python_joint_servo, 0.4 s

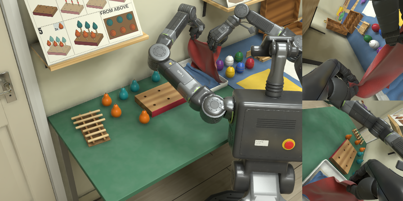R joints 129 -8 -81 48 132 -80 -73, 519 192 220, 23 19 -95, -63 78 0, 0, tips 16 42 125, 21 53 126, 4 49 127, -12 47 121, -28 48 110. L joints -43 131 81 76 106 -67 -29, 663 289 207, 25 20 -95, -63 78 0, 0, tips 15 -40 123, 22 -53 126, 4 -51 125, -13 -47 122, -27 -49 109. Torso joints 109. Base. Camera -990 395 1083, 78 6 -62, 7 -100 0
right.servo_j([2.254, -0.144, -1.416, 0.836, 2.308, -1.395, -1.269])
right.gripper.move(0.000)
right.move_thumb(0.016, 0.042, 0.125)
right.move_index(0.021, 0.053, 0.126)
right.move_middle(0.004, 0.049, 0.127)
right.move_ring(-0.012, 0.047, 0.121)
right.move_little(-0.028, 0.048, 0.110)
left.servo_j([-0.757, 2.294, 1.417, 1.322, 1.842, -1.169, -0.512])
left.gripper.move(0.000)
left.move_thumb(0.015, -0.040, 0.123)
left.move_index(0.022, -0.053, 0.126)
left.move_middle(0.004, -0.051, 0.125)
left.move_ring(-0.013, -0.047, 0.122)
left.move_little(-0.027, -0.049, 0.109)
torso.move(0.109)
base.move(0.000, 0.000, 0.000)

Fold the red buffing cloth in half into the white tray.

right.servo_j([2.243, -0.137, -1.430, 0.847, 2.315, -1.383, -1.271])
right.gripper.move(0.001)
right.move_thumb(0.018, 0.064, 0.116)
right.move_index(0.020, 0.039, 0.121)
right.move_middle(0.005, 0.042, 0.123)
right.move_little(-0.028, 0.049, 0.110)
left.servo_j([-0.963, 2.291, 1.727, 1.325, 1.666, -1.288, -0.486])
left.move_thumb(0.017, -0.057, 0.116)
left.move_index(0.020, -0.040, 0.121)
left.move_middle(0.004, -0.046, 0.122)
left.move_ring(-0.013, -0.048, 0.122)
torso.move(0.113)
